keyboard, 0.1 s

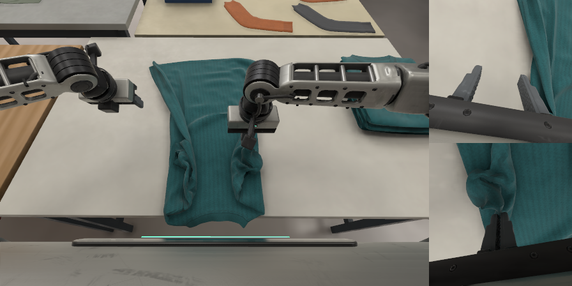R 87 456 271, 1 100 1, -100 1 0, 3. L -246 418 370, 0 90 43, 100 0 0, 59. Base. Head 0 60. Camera 1338, 0 87 50, 100 0 0

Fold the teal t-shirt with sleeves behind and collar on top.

R> a1 r1 z2
